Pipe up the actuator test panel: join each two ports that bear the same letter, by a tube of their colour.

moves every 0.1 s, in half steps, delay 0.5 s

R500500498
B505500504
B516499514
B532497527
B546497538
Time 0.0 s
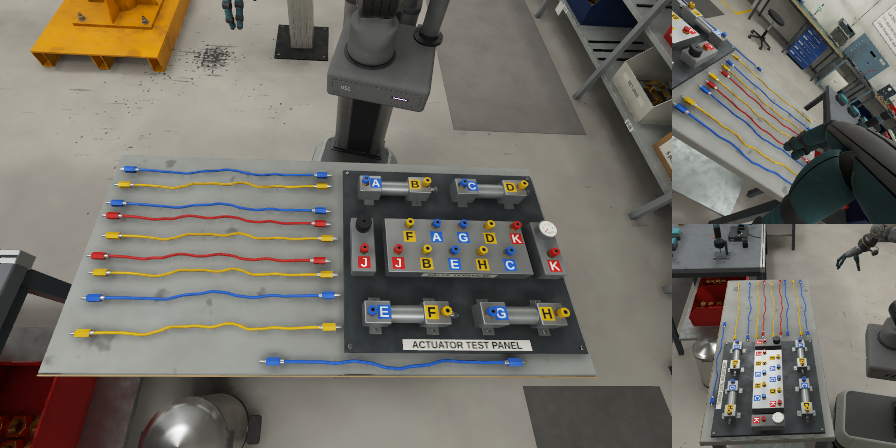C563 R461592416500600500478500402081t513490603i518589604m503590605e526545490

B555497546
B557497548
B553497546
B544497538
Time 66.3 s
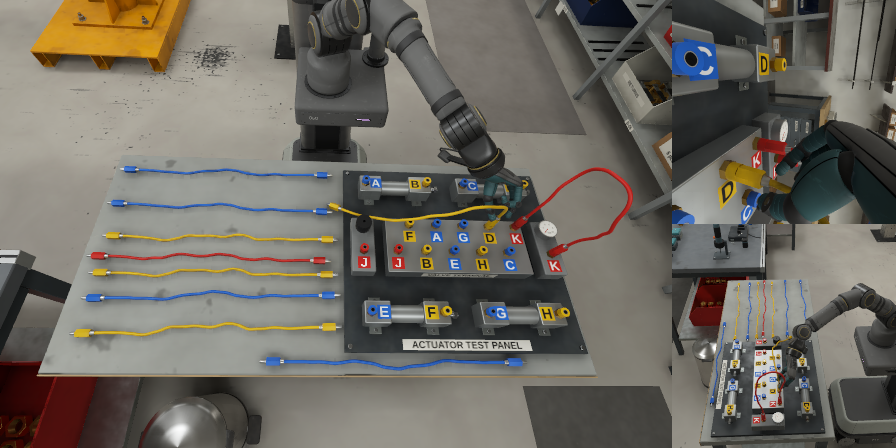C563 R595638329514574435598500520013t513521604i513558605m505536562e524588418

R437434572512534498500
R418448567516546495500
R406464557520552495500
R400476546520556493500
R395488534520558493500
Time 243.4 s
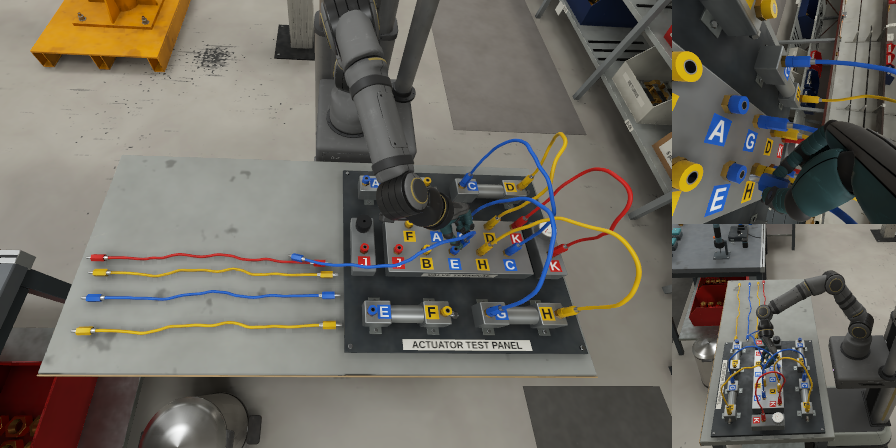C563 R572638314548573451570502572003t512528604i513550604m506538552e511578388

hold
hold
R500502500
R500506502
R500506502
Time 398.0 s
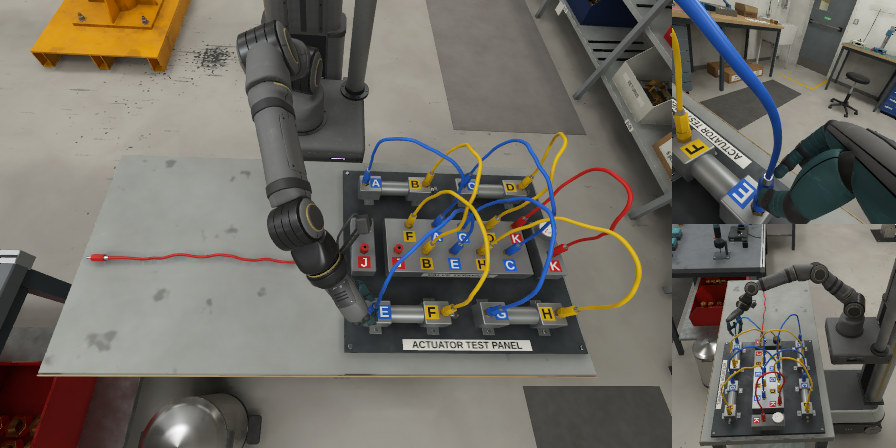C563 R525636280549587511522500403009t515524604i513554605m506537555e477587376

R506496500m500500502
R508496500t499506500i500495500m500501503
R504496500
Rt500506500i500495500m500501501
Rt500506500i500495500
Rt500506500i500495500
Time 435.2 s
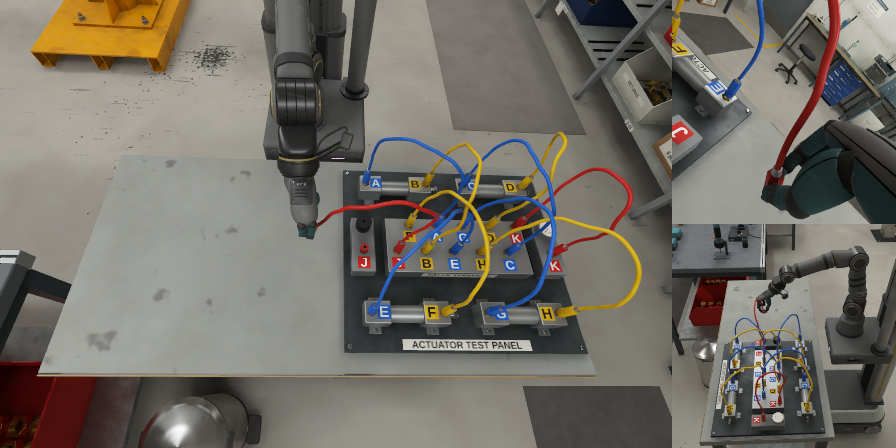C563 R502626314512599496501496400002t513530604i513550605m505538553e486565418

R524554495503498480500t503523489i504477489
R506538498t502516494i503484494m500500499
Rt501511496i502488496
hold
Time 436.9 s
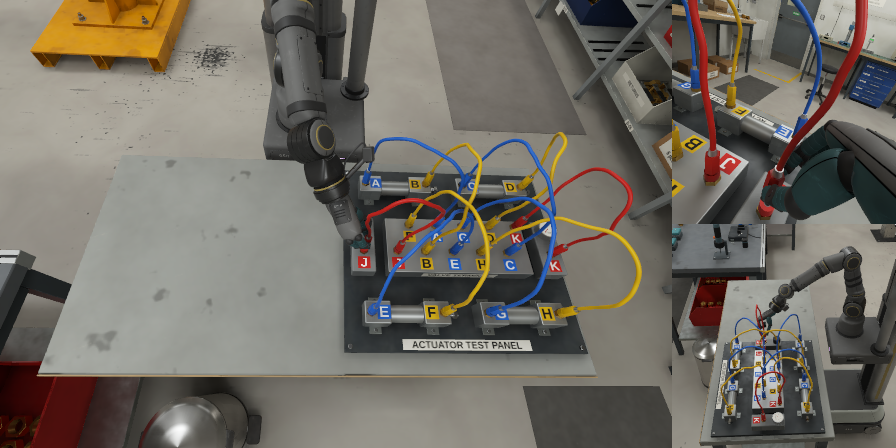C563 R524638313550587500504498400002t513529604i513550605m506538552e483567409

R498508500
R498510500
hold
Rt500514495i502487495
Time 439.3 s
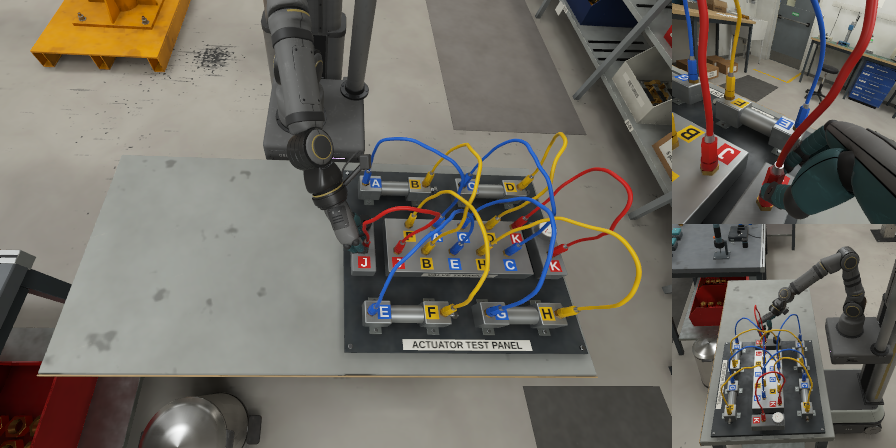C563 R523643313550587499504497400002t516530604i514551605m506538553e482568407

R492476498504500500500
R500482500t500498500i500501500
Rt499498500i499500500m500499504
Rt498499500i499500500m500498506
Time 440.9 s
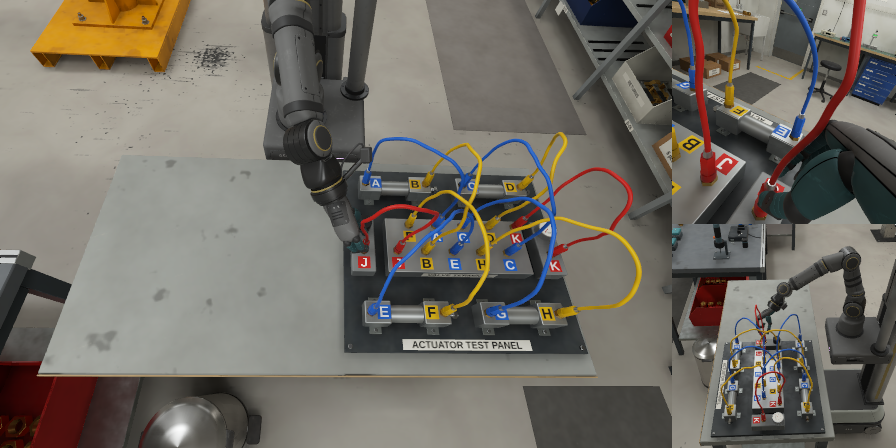C563 R523637313550587503505500400009t513524604i513555606m506536562e483567408

Rt500504500i501494500
Rt500504500i501494500
Ri501494499
Rt500504500i500497499
Rt501508498i502490497m500500499
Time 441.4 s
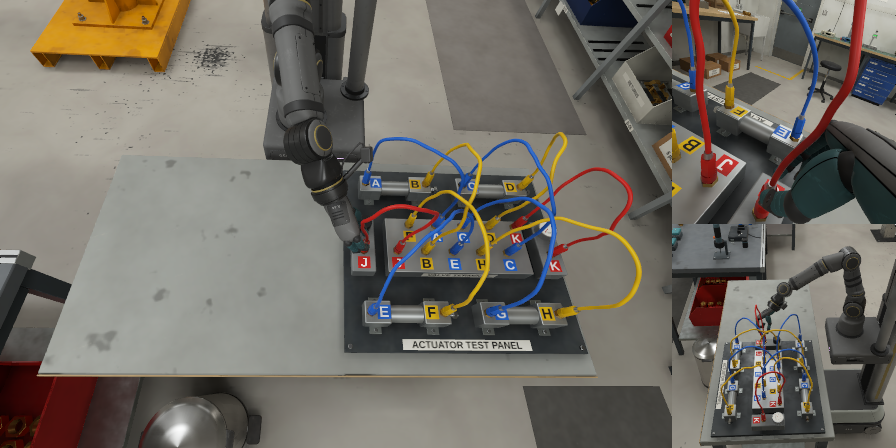C563 R523637312550587503505500400004t513527604i513550606m506536562e483567408

Rt502517494i504481492m500500497
Rt503524489i505474487
R500500500i505475487m500500497
R500504500t502521491i504477489m500500497
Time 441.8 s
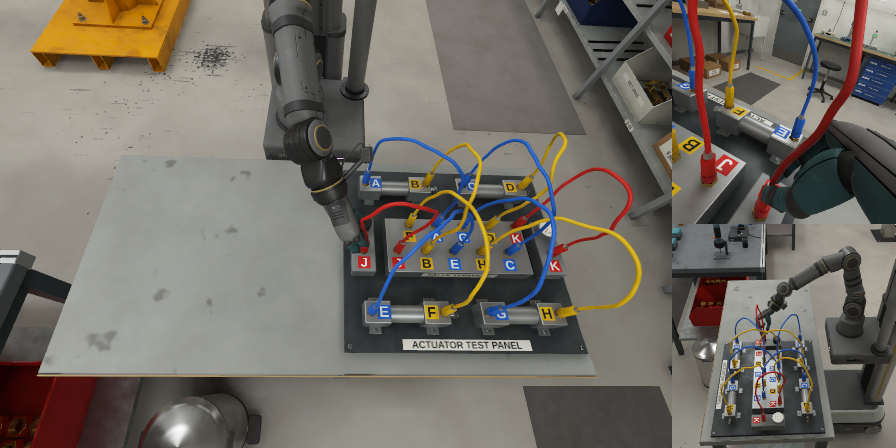C563 R523637312550587503505500400000t513529605i514547606m506536562e483567408

R502508500t501514495i503484494
R502512502t501511496i502487495m500500497
R504516502t501515495i503484494
R502518502t501518493i503482492m500500498
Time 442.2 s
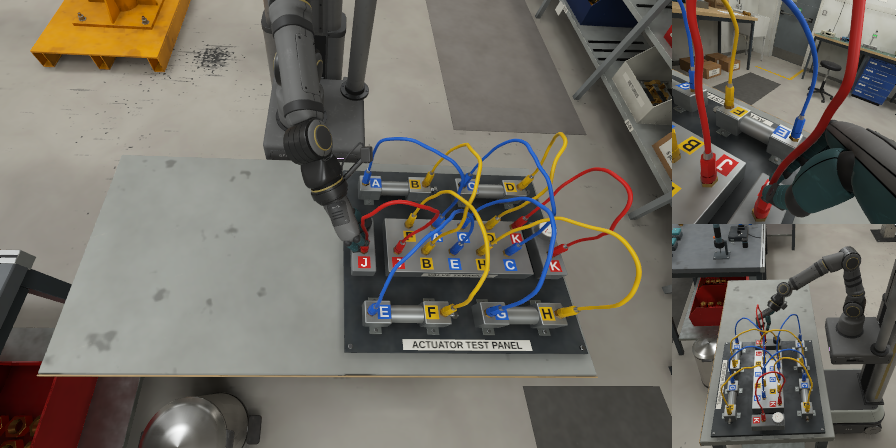C563 R523637312550587503505500400000t513530604i514545606m506537559e483567408

R502520500t502520493i504480491m500500498
R502520500t502523491i505478489
Rt502525489i504476487m500501498
Rt502526489i505475487
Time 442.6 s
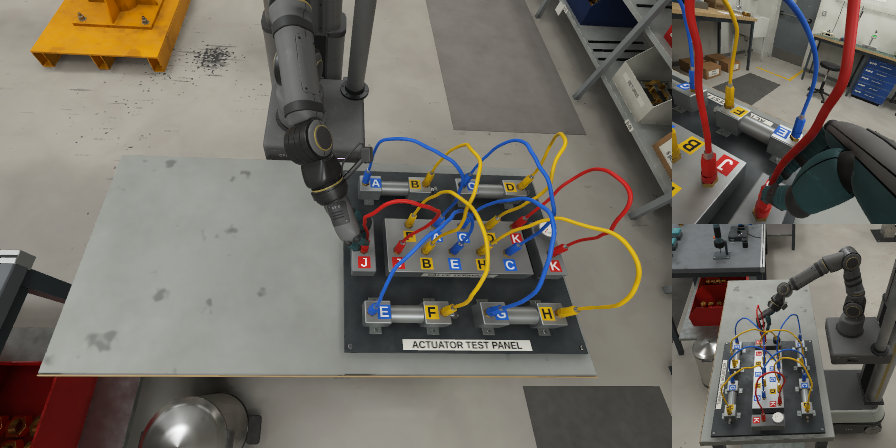C563 R523637313550587502504500400000t513529605i514544606m506537556e483567408

hold
hold
R504522496
R504526494
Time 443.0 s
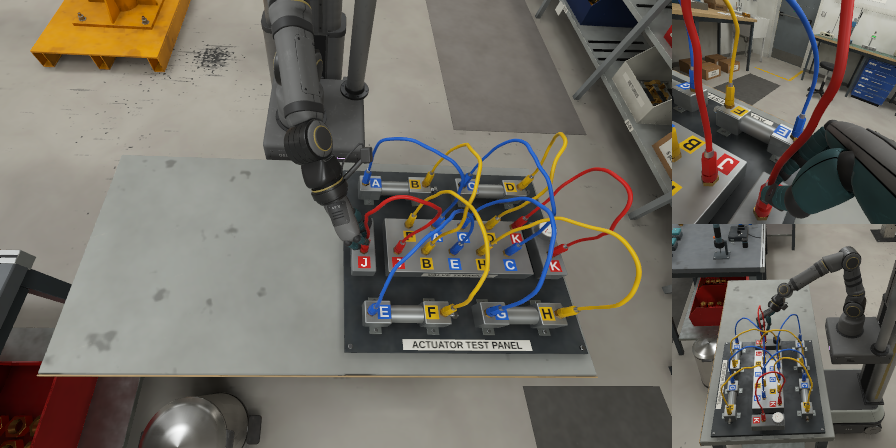C563 R523637313550586502504499400000t513529605i514544606m506537553e483567408

R504528494
R504528494
R504524498
R504528500
hold
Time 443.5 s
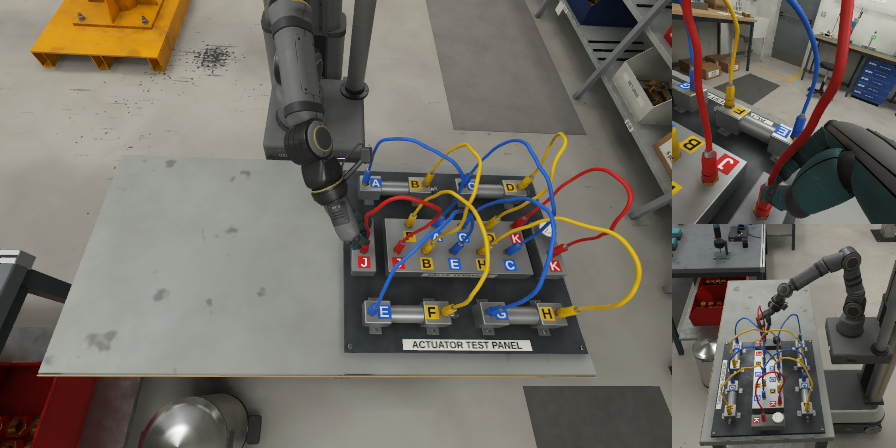C563 R523638313550586502504499400000t514529605i514544606m506538553e483567407

R504526502
R504514500
R504502500
R504492498
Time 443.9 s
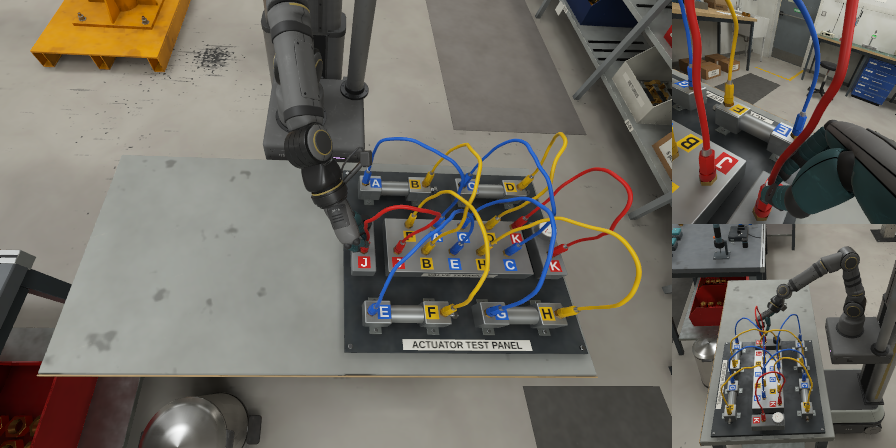C563 R523639312550586502504499400000t513529605i514543606m506538553e482568406

R504486498
R502486500
hold
Rt502524490i505476488
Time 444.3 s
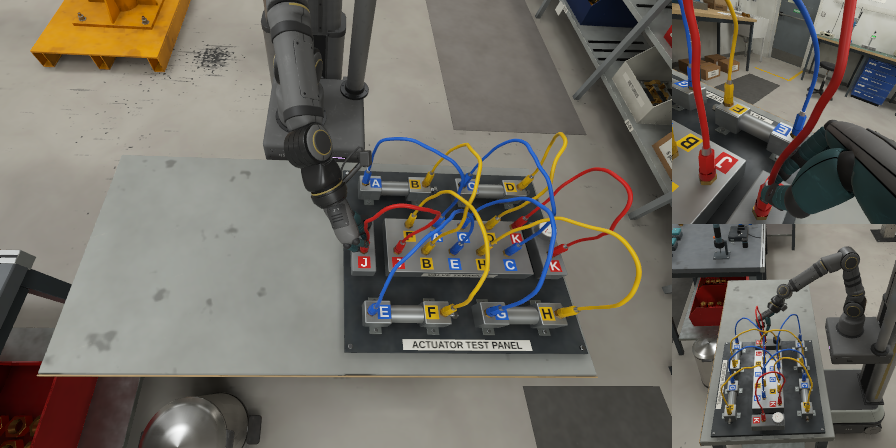C563 R523639312550586502504500400000t513529605i514543606m506538553e483568407

Rt501519493i503481492m500500501
Rt501513496i503486495m500500502
Rt501511497i502490496
Rt499507498i498495498m500499503
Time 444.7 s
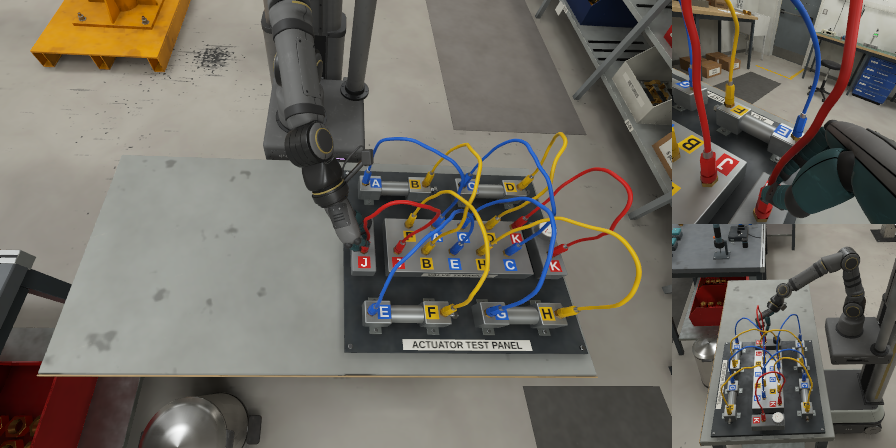C563 R524638312550587503505501400000t513529605i514544606m506538553e483567408

Rt498500499i495505500m500499506
Rt499494499i497514500m500499507
Rt501494499i498516500
Ri499512499
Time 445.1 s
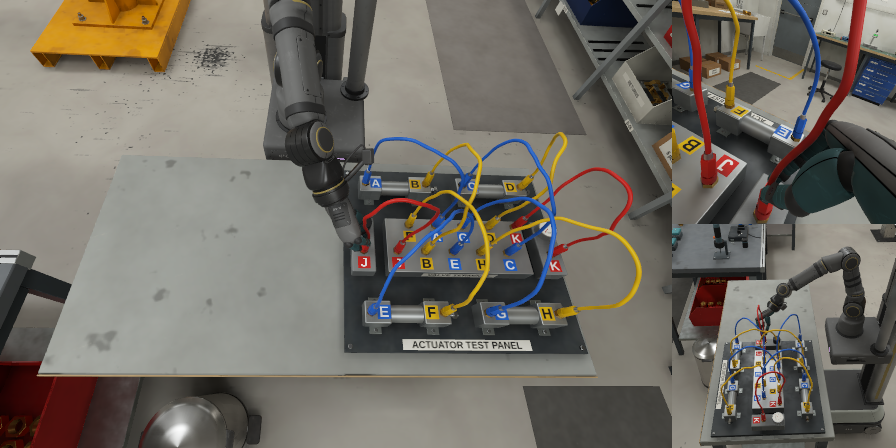C563 R524637312550587503505500400000t515529605i519542605m506538554e483567408

Ri499505499
hold
R496498498t500497500i500502500
R486478499t500492500i500508500
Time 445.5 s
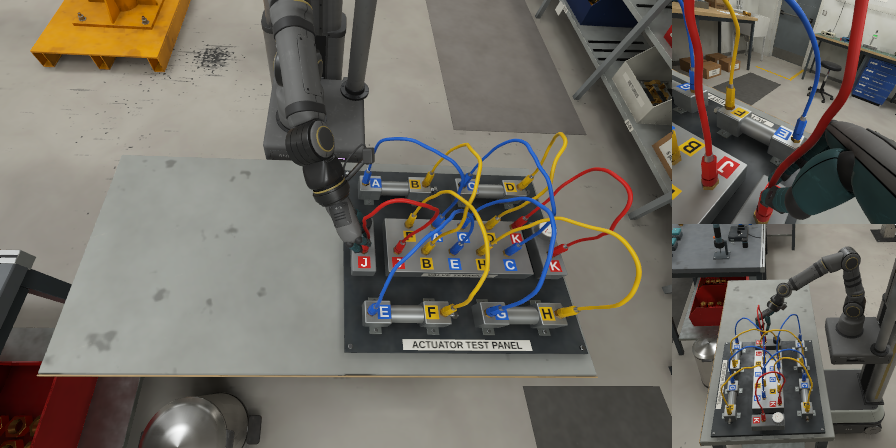C563 R524636312550587502505500400005t512525604i514549606m506536561e483567408

R470456499t500487500i500513500
R442434508
R419426519
R395434536500502500500
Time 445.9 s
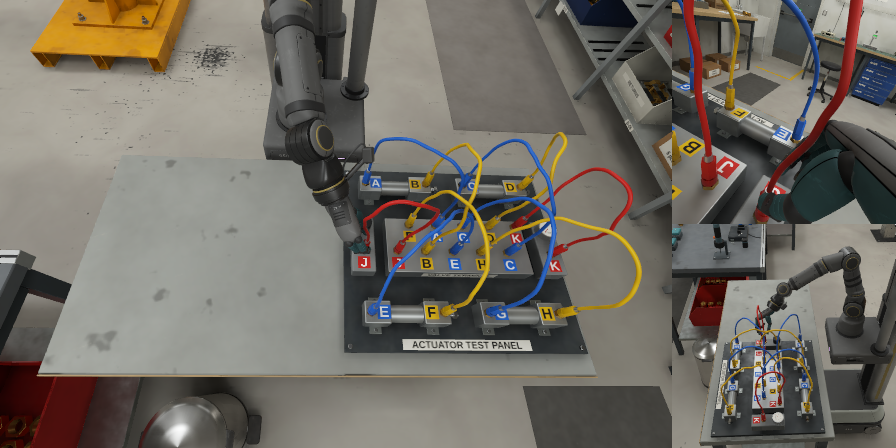C563 R524637312550587502505500400012t513522604i513557605m506536562e483567408

R386452550
R390470556
R404480558
R424488549
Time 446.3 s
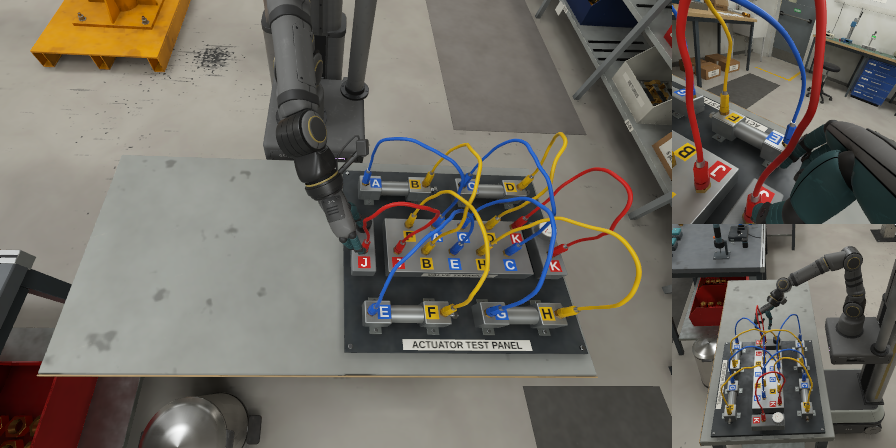C563 R517629313550587502505500400030t513510604i513569605m506536562e484566413

R441492540500498500500
R465498525
hold
R496500502
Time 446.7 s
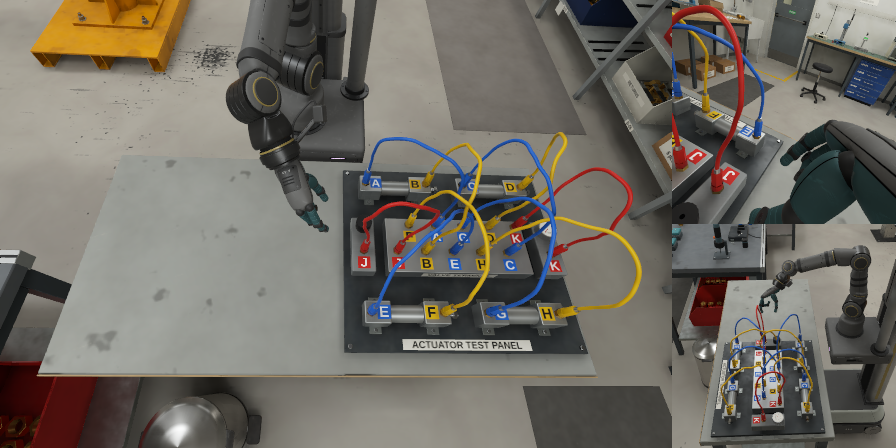C563 R498620321550587502504500400032t513508604i513570605m506536562e486565422

hold
hold
hold
hold
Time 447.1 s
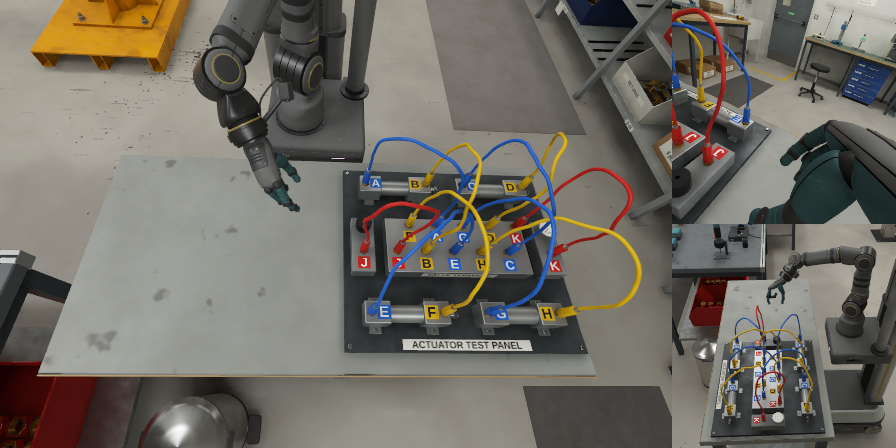C563 R489619328550587502504499400032t513508604i513570605m506536562e487565425

hold
hold
hold
hold
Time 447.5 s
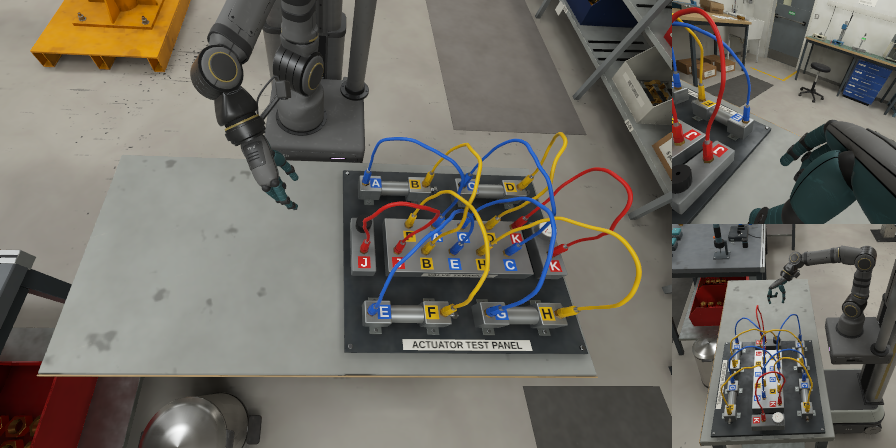C563 R489619328550587502505500400032t513508604i513570605m506536562e487565425

hold
hold
hold
hold
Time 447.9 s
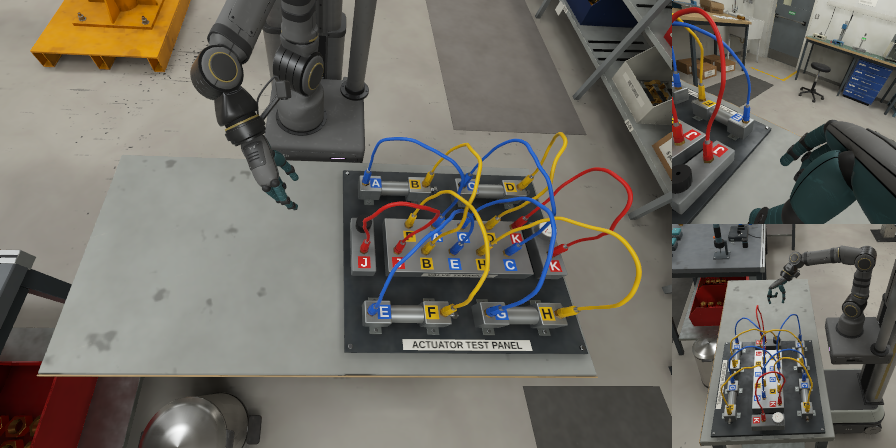C563 R489619328550587502505500400032t513508604i513570605m506536562e487565425

hold
hold
hold
hold
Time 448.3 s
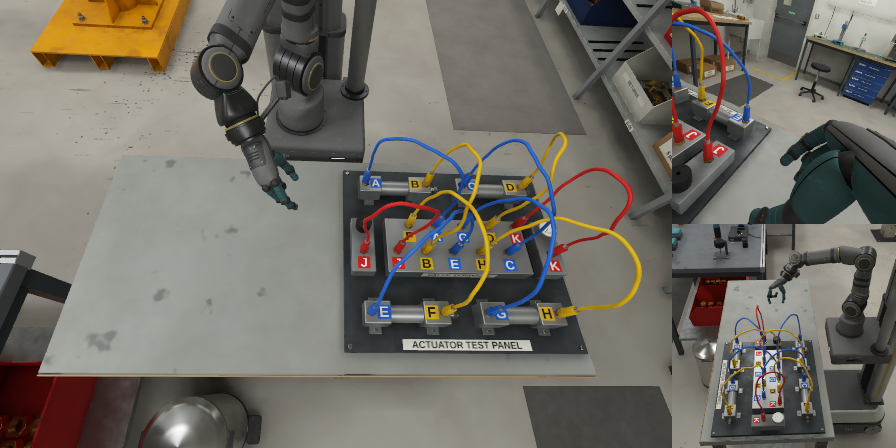C563 R489619328550587502505500400032t513508604i513570605m506536562e487565425

done
